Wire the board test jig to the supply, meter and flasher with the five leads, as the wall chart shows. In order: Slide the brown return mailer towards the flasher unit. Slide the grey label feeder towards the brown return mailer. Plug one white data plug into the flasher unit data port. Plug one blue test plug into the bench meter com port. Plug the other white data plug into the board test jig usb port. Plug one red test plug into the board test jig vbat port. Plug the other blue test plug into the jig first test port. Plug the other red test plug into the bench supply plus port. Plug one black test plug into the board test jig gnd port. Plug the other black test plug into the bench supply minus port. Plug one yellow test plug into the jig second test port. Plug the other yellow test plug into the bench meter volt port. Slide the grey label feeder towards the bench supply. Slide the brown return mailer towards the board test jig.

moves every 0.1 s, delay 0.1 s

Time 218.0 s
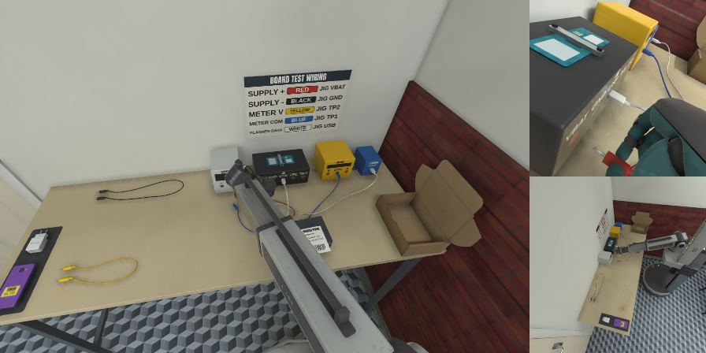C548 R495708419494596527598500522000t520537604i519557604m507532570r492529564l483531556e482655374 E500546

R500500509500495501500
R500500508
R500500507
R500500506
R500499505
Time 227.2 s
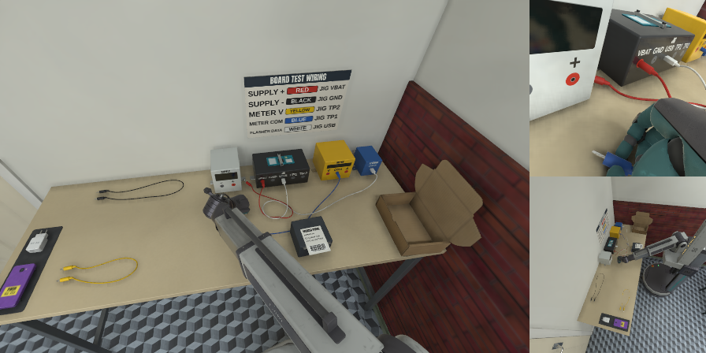C547 R465718404480594528581500559000t519536602i520558603m507535583r492530575l482531567e469664352 E500546

Rt499502500m500499496r500499496l501500496
Ri501496498m500499496r500499496l501500496
Rm500499496r500499496l501500497
hold
R501501501t499505497i501492496m500500497r500500497
R501496501t500510495i502488493
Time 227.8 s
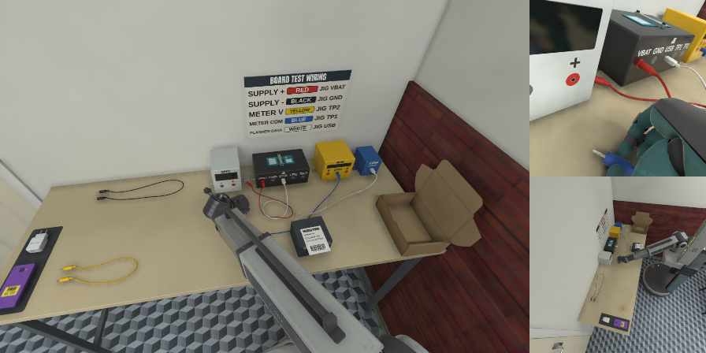C547 R465718404480594528581500559000t519537603i519558604m507532576r492529568l483531560e469664352 E500546

R501491501t500512493i502486491m500500497r500500497l500500499
R501488501t500508495i502490494m500500497r500500497l500500498
R502488501t500505497i501495497m500500497r500500496
R504489501500501500500t500505496m500500497
R509488501499502501500
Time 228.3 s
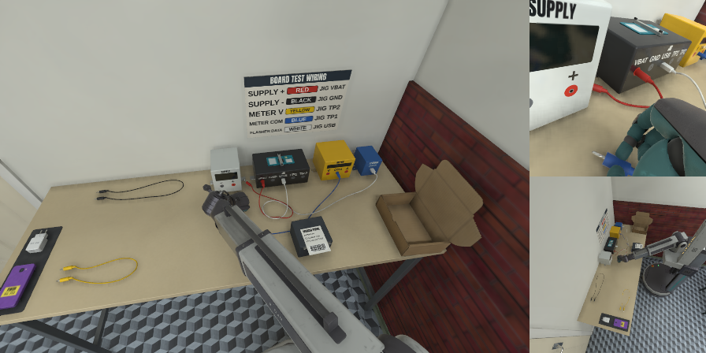C547 R465714404480594528581500559000t518537604i519557603m507532572r492529565l483531557e469660351 E500546

R516485502498503501500
R527482503498505502500
R539480504497508503500
R549481504496510504500
R555487505495512504500
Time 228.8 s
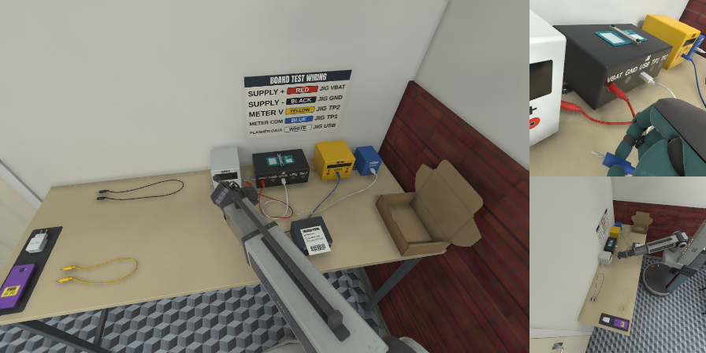C547 R477705405479594526586505552000t518537604i520558603m507532570r492529564l483531557e478651354 E500546

R557492505495512505500t501505496i500494497
R558497505495512505500t501506495i500493496
R559499505496512505500t500505496i500494497
R559499505496512505500t500505496
R555498505497511505500t500506495i501493496
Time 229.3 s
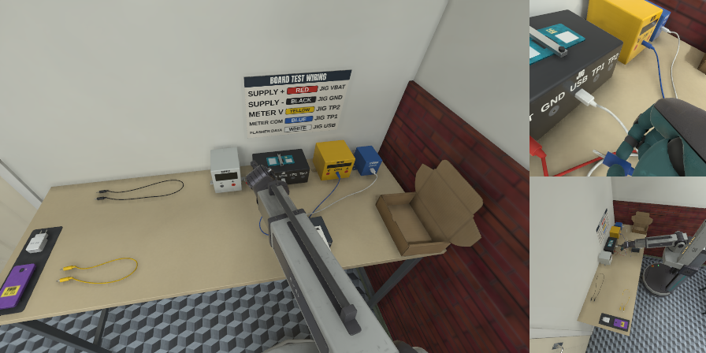C548 R507701407475594523594517531000t519537604i519558603m507532570r492529564l483531557e503645360 E500546

R547497505497510504500t500505496i501494497l501500500
R537497503498508503500t500506495i501493496
R526498502499505502500t500505496i501494497
R515499501499503501500
R506499501
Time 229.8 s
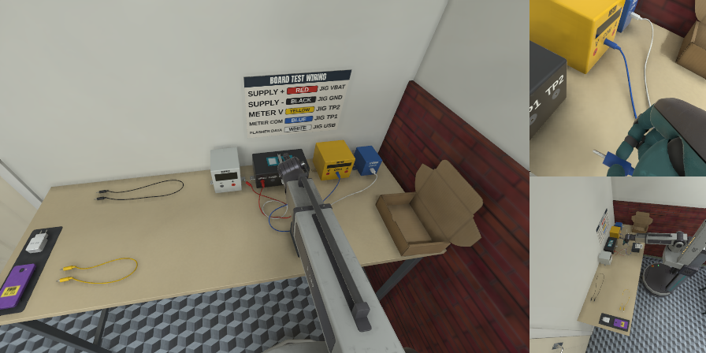C548 R530699409471593523595526514000t518537604i519558604m507532570r493528564l483531557e522642365 E500546

hold
R500500501500500499500
hold
hold
R500505506t501507494i502492495
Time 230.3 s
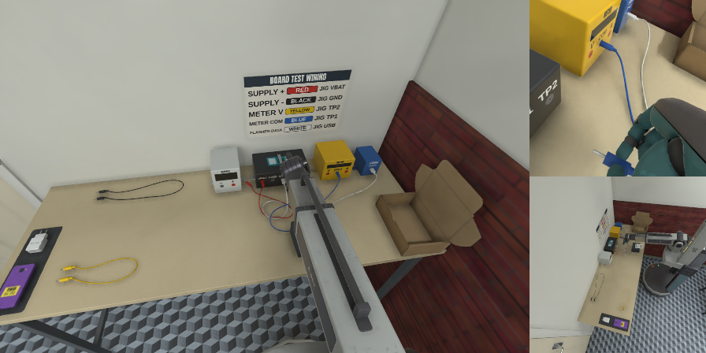C548 R531699409472593523596526513000t518537604i519558604m507532570r493528564l483531557e523642366 E500546

R499511512t501508494i502491495
R498516517500499500500
R497518520t500508494
R497514520501499500500t500509493i501490494
R498509518t500512492i502488493
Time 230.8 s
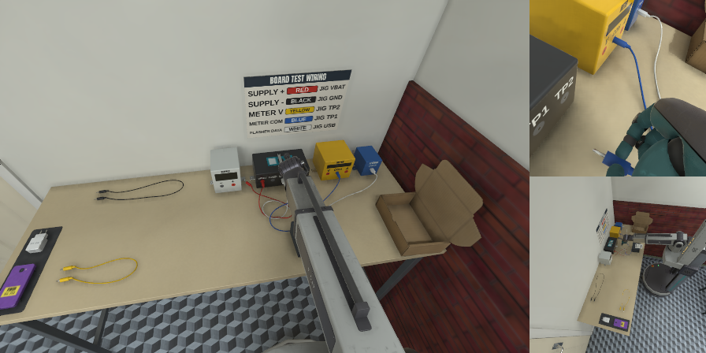C548 R530705416472593523596525514000t519537603i520558604m507532570r493528564l483531557e522647373 E500546

R498504515t500511493i502489494r499500498
R499502513t500508494i502491495
hold
R501500502500500501500
hold
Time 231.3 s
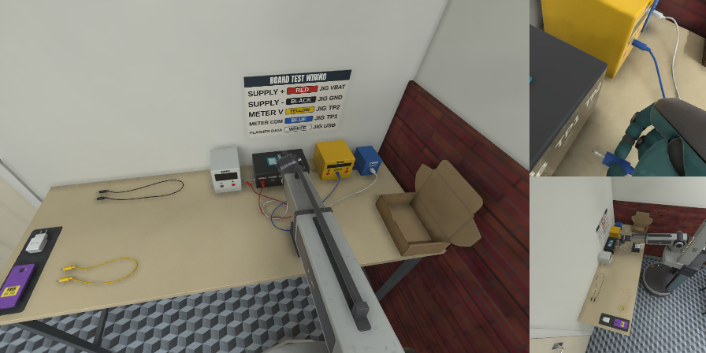C548 R529708423472593523596525515000t519537604i520558604m507532570r492528564l483531556e521650380 E500546

hold
R499500504500499500500
R498499508
R498499509500498500500
R499500509
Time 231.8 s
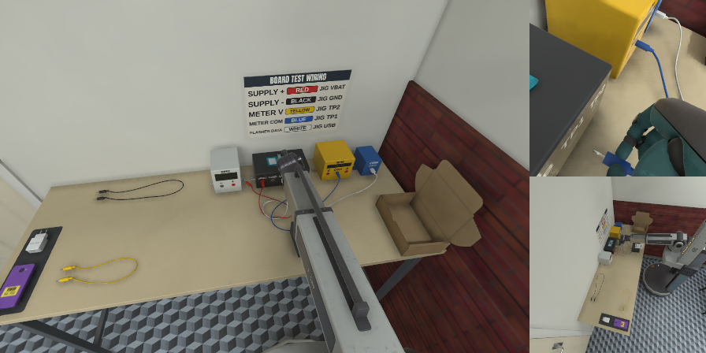C548 R528708425471593523595526515000t519537604i520558604m507532570r492528564l483531556e521650381 E500546

R499500509
R499500508
R499500507
R500500506
R500499505
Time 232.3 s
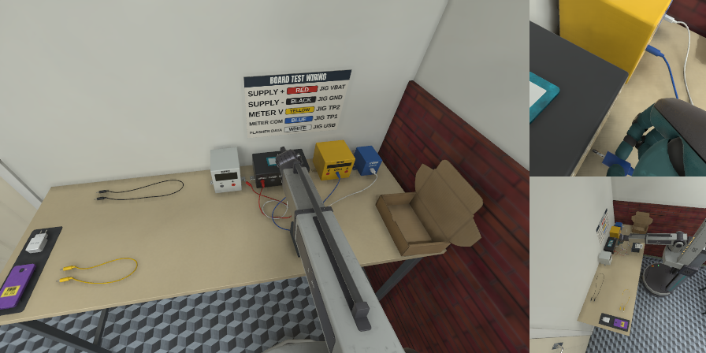C548 R527708429471593523595526517000t519537604i520558604m507532570r492528564l483531556e520650385 E500546

R500499504
hold
Rt500510493
Rt501512491i502489493r500501499
Rt501514490i502487492
hold
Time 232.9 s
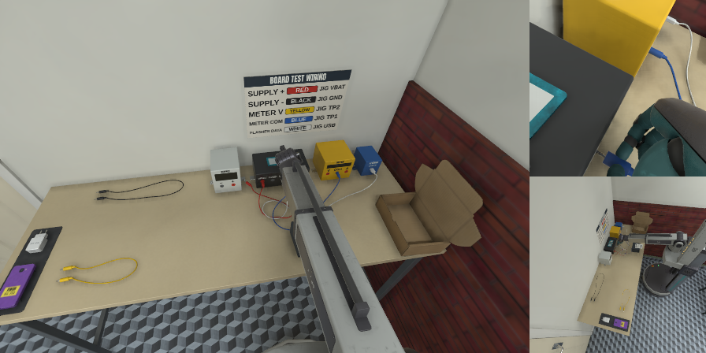C548 R527707430471593523595526517000t519537603i519558604m507532570r492529564l483531556e520650387 E500546

R500501503t501515489i503486491
R500501505t502517487i503484489
R499500506t502519486i503483488
R499500507t503519484i504482487
R498501507
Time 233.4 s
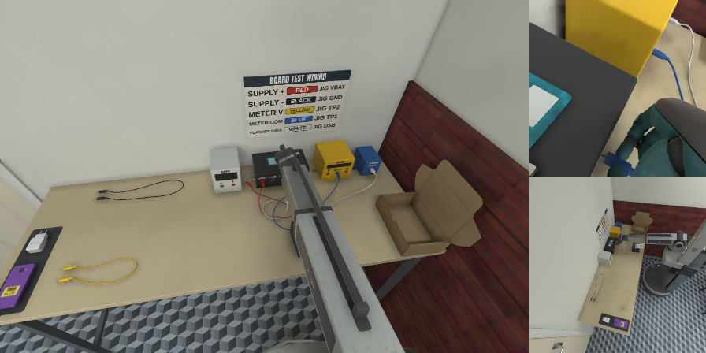C547 R527708432471593523595526517000t518538604i519557603m507532570r492529564l483531556e520650388 E500546

R498501507
R498501508
R498501509
R498501509
R498501507500499500500t503518486i504482486
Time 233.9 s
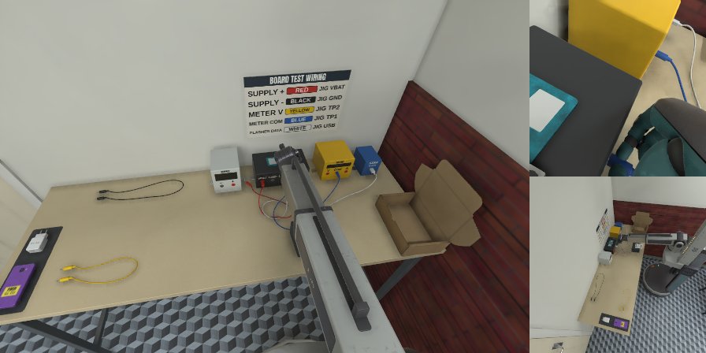C546 R531703440471593523595526517000t517538604i519557603m507532570r492529564l483531556e524646397 E500546

hold
hold
R499500502
R500500501
R501500500
R501500499
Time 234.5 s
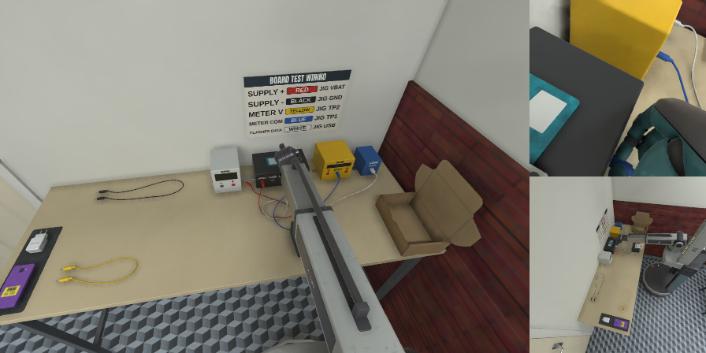C546 R524702438471593523595526517000t517538604i519557603m507532570r492529564l483531556e517645394 E500546

hold
Rt502515489i503485490
Rt501510492i502489494m500500499r500500498l500500499
Rt500507494i501492496
Rt501507494
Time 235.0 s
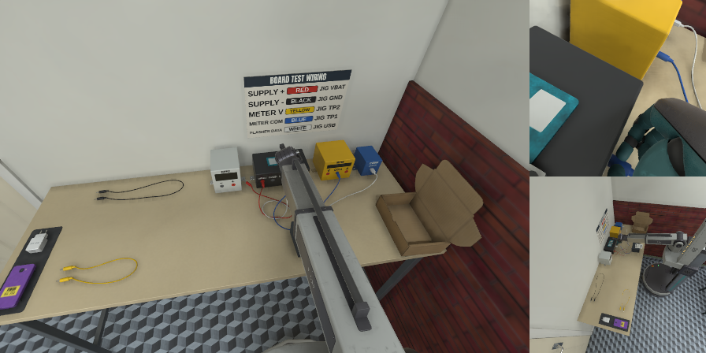C548 R527708433471593523595526517000t518538604i519557603m507532569r492529563l483531556e520650389 E500546

Rl501500501
R500500501t500506495i501494496r499500500
Rt500502499i500498499r499500500l500500501
R500500501t500499500i500501500r500500499l499500500
Rr500500499
Rt500499500
Rt500499500i500501500l501500500
Rt500497500i499503500m500500501r500500501l501500501
Rt500495501i499504501
Rt500497500
Ri500501501m500500505r500500503l500500502
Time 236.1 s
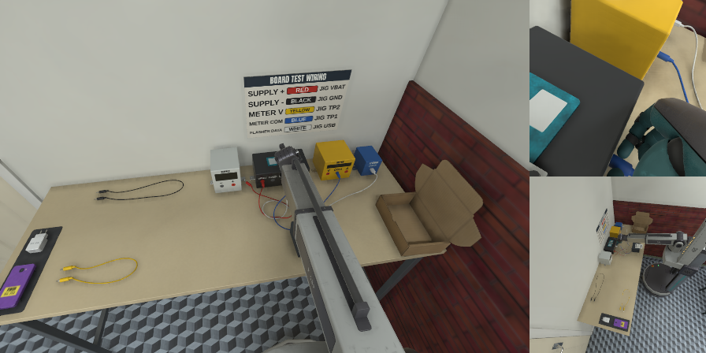C548 R527708433471593523595526517000t517533604i518562604m507532570r492529563l482531556e519650389 E500546

R501499500t500501499m500501507r499501507l500500508
R501494499m500500509r499501505l501499508
R501488498t500498500i500502500m499503509r499502509l500501507
R501485495501500498500t500497500i499503500r500501507
R502485492502500496500m500503505r500501506l500501503
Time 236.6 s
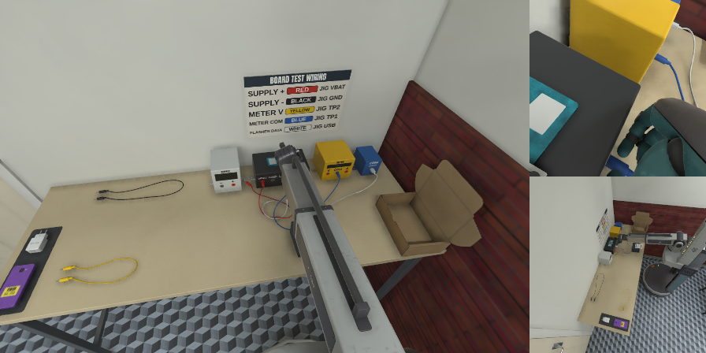C548 R527705433471593523595526517001t518532604i518564605m507533580r492530572l482530564e519647389 E500546

R502486487503501493500r500501503l500501505
R502488483504501490500m500501503l500501505
R502489481505500488500
R502490482505500489500m500501502
R501492486504501491500
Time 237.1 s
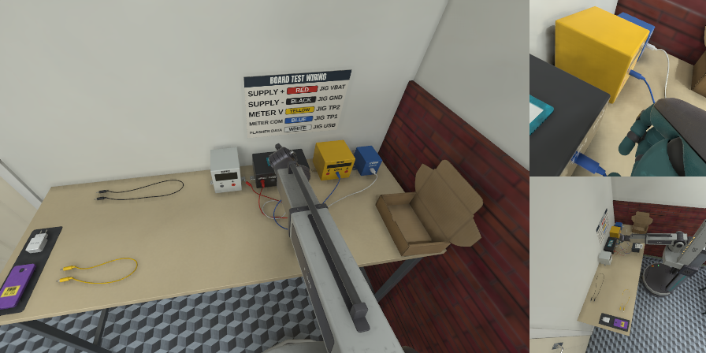C548 R528698425485594529598510518007t518530604i518566605m506536585r492531578l482532570e514644378 E500546

R501496491503501494500
R501499496
R501500499500500499500
hold
R501500501
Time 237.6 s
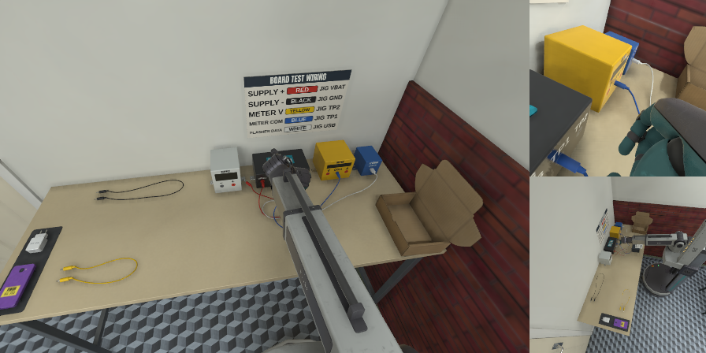C548 R529695421494594534598500518007t518530604i518566605m507537586r492531578l482532570e511645372 E500546

hold
Rt500497503i499504505
Rt501487512i498516513
Rt500474517i497528514
Rt499471514i499528508
Rt497474506i500521500
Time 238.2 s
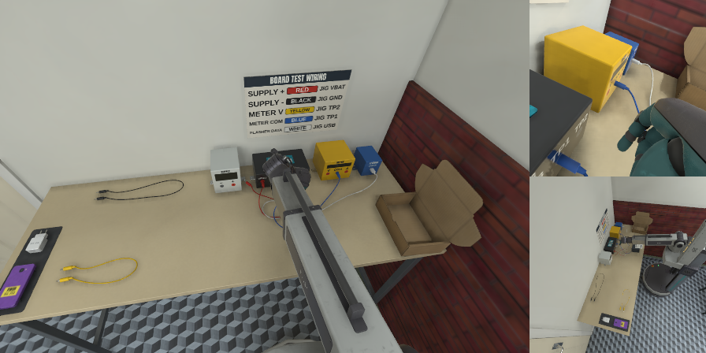C548 R529695421494594534598500518028t518517616i515583618m507537586r492531578l482532570e511645372 E500546

Rt498484501i501510498
hold
Rt499497500
R499500500t499501500i500499501
R492499500501499500500t500506500i500496502
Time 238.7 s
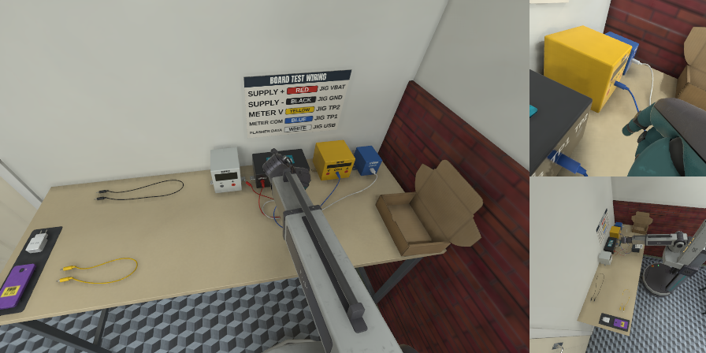C548 R529695421494594534598500518065t516490622i516603618m507537586r492531578l482532570e511645372 E500546

R483496499502498500500t500509500i500493503
R471494498502497501500t500510500i500491503
R461493498503497501500t500510499i500490502
R456495499504496501500t500511500i500489502
R455499500504495501500t499511500i499490502
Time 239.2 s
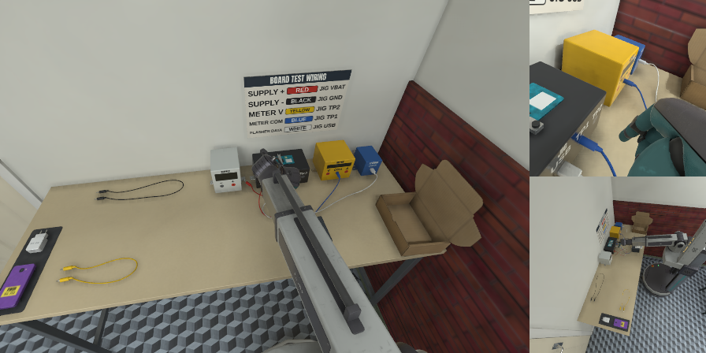C548 R518693420492593536598500521051t515500622i516595621m507537586r492531578l482532570e501643369 E500546

R459505501504495501500t499509500i499493501
R462510503503496502500t500506500i500492500
R465514504503496502500t500504500i500491500
R468515505503495501500t500505500i500490500
R475512504503496501500t500506500i500490500
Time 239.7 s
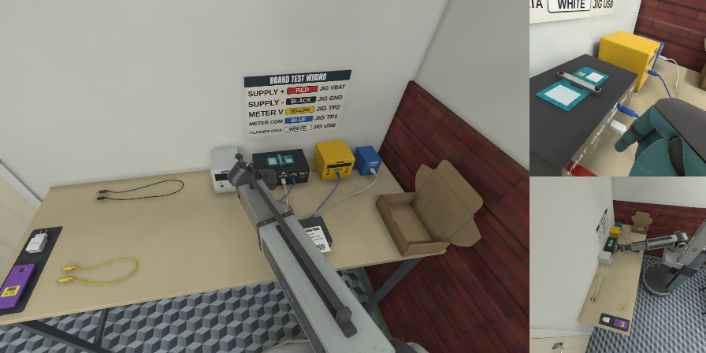C548 R495695421488590542596500528029t515514622i515580623m507537587r492531578l482532570e485648366 E500546

R483508502t500507500i500489500
R493504501501499501500t500507500i500494500
Rt500507500i500495500
Rt500508500i500497500
Rt500505500
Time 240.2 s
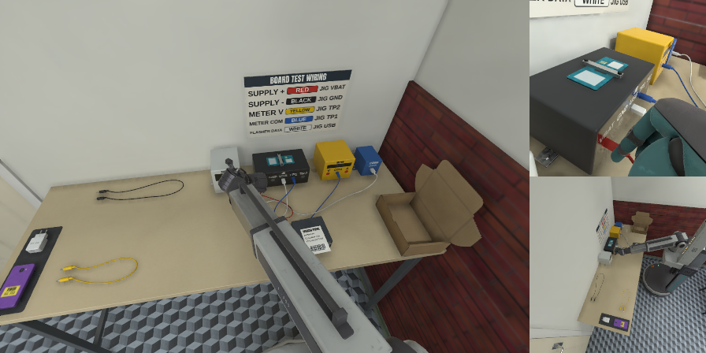C548 R485700422485588545595500533012t515524622i515566623m507537587r492531578l482532570e479652366 E500546

Rt500505500i500499500
R500501501t501504498i501495499m500499500
R499507503500500499500t500502500i500499500
R498515506501500498500t500501500i500501500
R498519507501500497500
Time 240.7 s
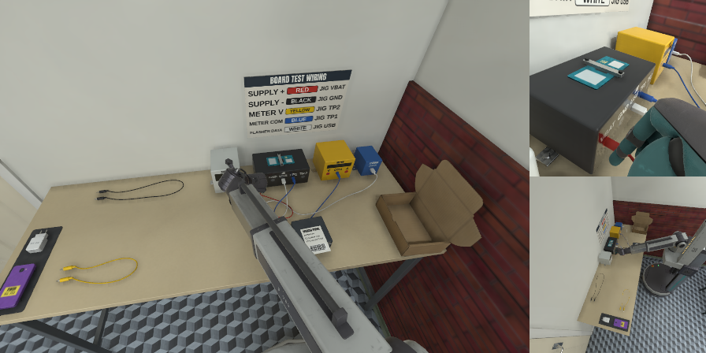C548 R485701422485588545594499533002t515532621i516561622m507536587r492531578l482532570e479653366 E500546

R499520506501500497500m500501500
R499517505
R500515503500500499500
R501514502
R501515502t500502500i500499500
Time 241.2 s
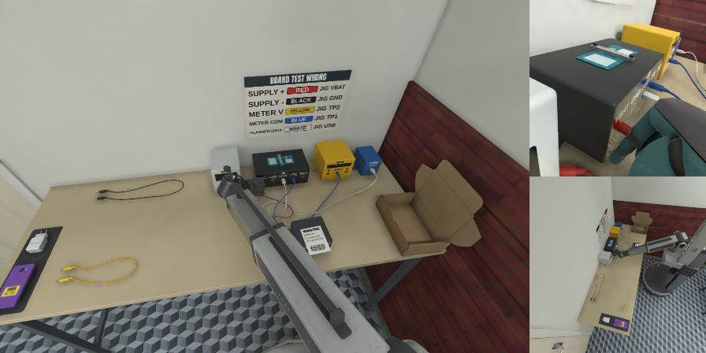C547 R484710425489588546594494533003t515532622i516563622m507536586r492531578l482532570e476662369 E500546

Rt500505500i501496499
R502507502t500505500
R503505502t499504500
Rt499503500i499504501
Rt499503500i499505501
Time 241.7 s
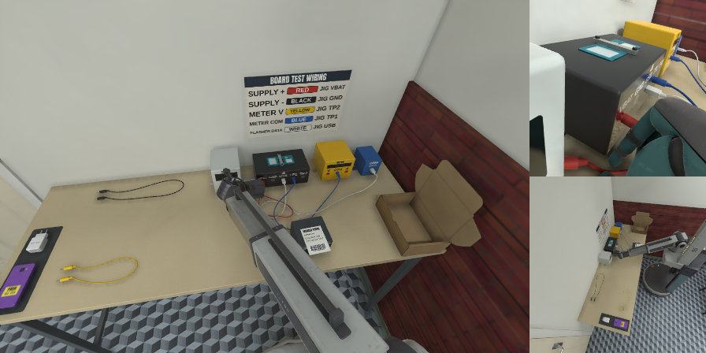C547 R483713425490588546594494533000t517536622i517559621m507535585r492532578l482532570e475665370 E500546

Rt498503500
Rt498504500i500498500
Ri501496499
Rt498504500i501495499
Rt498504500
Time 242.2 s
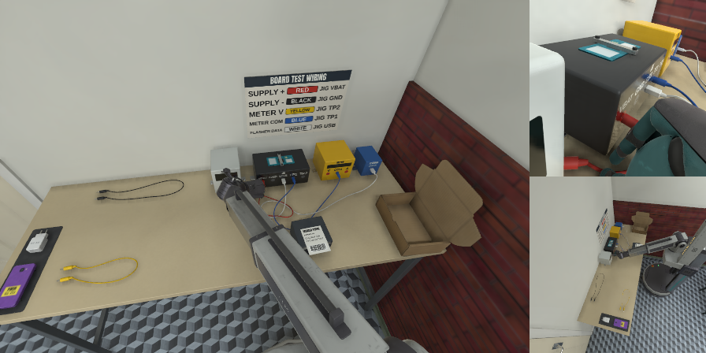C547 R483713425490588546594494533000t517540622i516561622m507535585r492532578l482532570e475665370 E500546

Ri499504501
Rt498505500
Ri499503500
Rt497505499i500497499
Rt497506499i500499500
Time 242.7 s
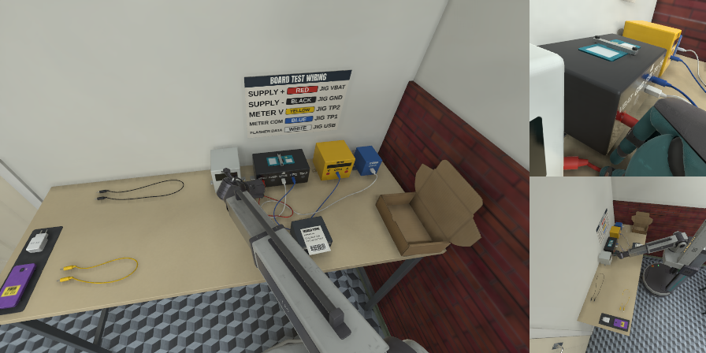C547 R483713425490588546594494533000t518542623i516563622m507536586r492532578l482532570e475665370 E500546

Ri500503501
Ri500503501
Ri500499500m500500501
Ri500496499
Ri500495499
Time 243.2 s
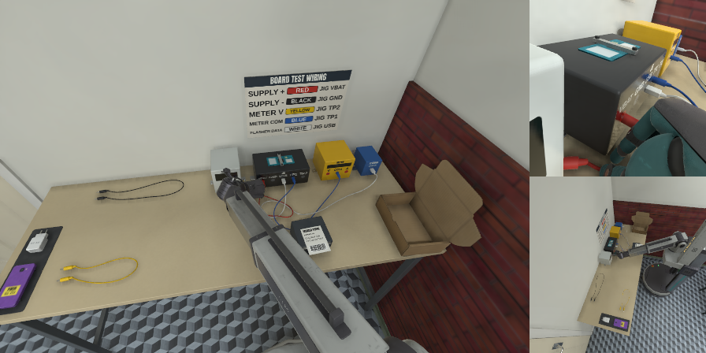C547 R483713425490588546594494533000t519544623i516564622m506537586r492532578l482532570e475665370 E500546

hold
Ri499503501
Ri499502501
Ri500498500
hold
Ri500495499
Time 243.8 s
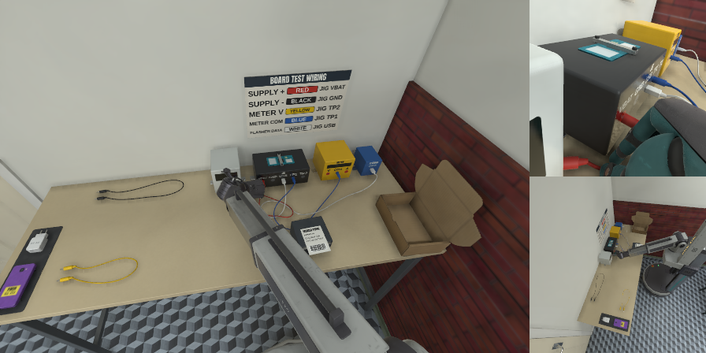C547 R483713425490588546594494533000t519545623i516561622m506536586r492532578l482532570e475665370 E500546

R502504500i501495499
R501504495499502501500
R500503489498504501500i501496499
R499502483498505502500i501495499
R498501479498505502500i500496499
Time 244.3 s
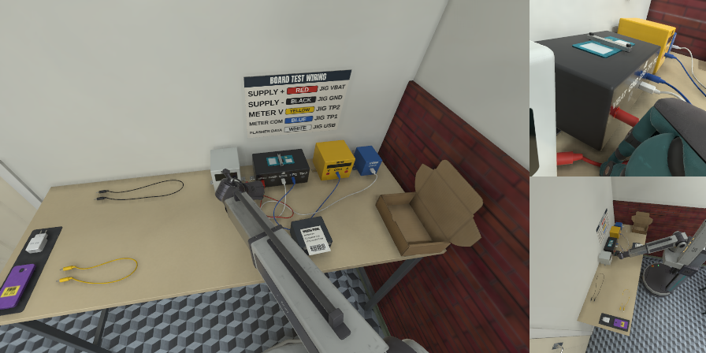C548 R483713422491589545595495529000t520546623i517557621m506537587r492532578l482532570e474664368 E500546

R497501478497503501500
R496501478496500501500i500495499
R495501477496496501500
R495501476496494501500
R495501476496493501500
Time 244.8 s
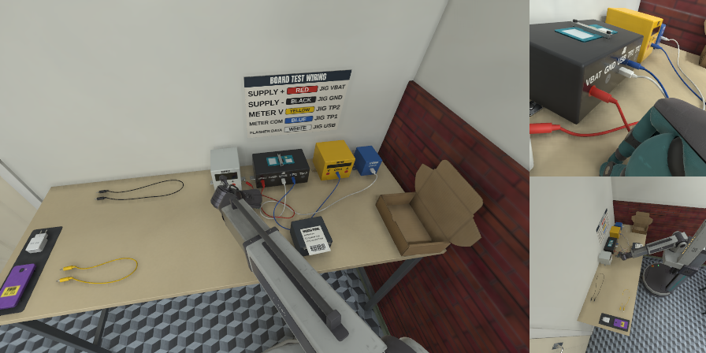C547 R480713410490591541595498530000t519546623i517556621m506537587r492532578l482532570e473662359 E500546

R495501478496492500500
R496501481497493500500t496501498i501497499m500499500
R497501486497495501500t496503497i501496499m500499498r500499498l501500499
R499501492498497501500t496499498i500498499m500499499
Rt496492500i499503501r500500499l500500501
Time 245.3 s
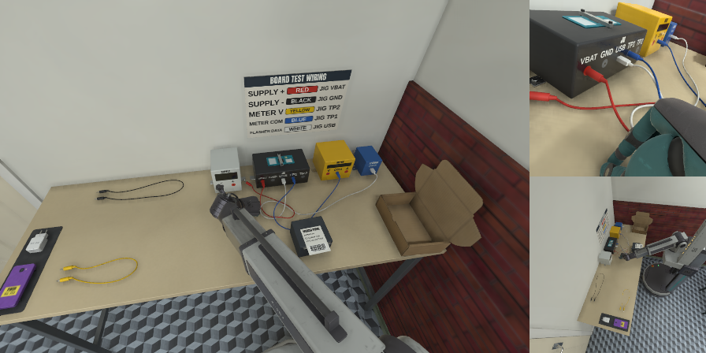C547 R478713399485593535591500541000t519545622i517557621m506536586r492531578l482532570e475660349 E500546

Rt496488500i499506501m500500501r500500501
Rt496488500i499506501m500501501
Rt496489501
Rt497491500
Rt498492501r500500499
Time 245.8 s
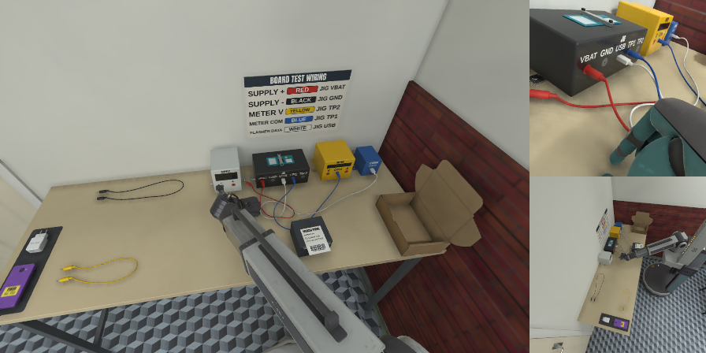C547 R478713399484593534591500541000t516534621i516563622m506536586r492531579l482532571e475660348 E500546

R500500501t498494501
R499496503499497499500
R497490504499494499500
R495482506499492499500t500502500
R494478507498490499500t501504500
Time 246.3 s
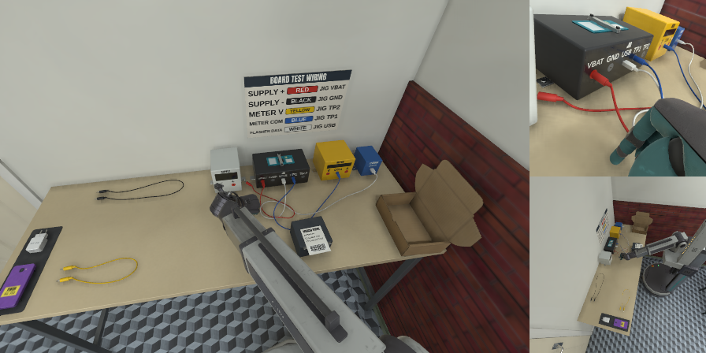C548 R477710400483593532589500546007t514527622i516563622m506536587r492531578l482532571e475658348 E500546

R495481506498491500500t501504500
R496487504499494500500
R498493502500497500500
hold
hold
